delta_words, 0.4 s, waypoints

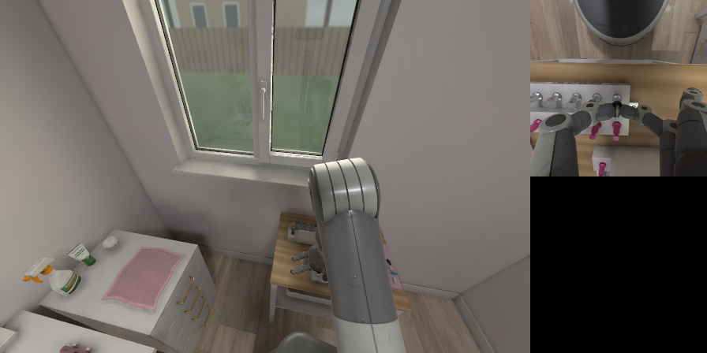R 243 837 371, 3 100 0, -97 3 23, 6, tips 0 -18 158, 30 111 168, 0 12 160, -30 111 168. Base. Camera 891, 0 62 79, 100 0 0

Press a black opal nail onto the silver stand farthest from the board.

R down 4 tipaway 0 open 4t500497500i500504497m500503500r500503498 B500500500
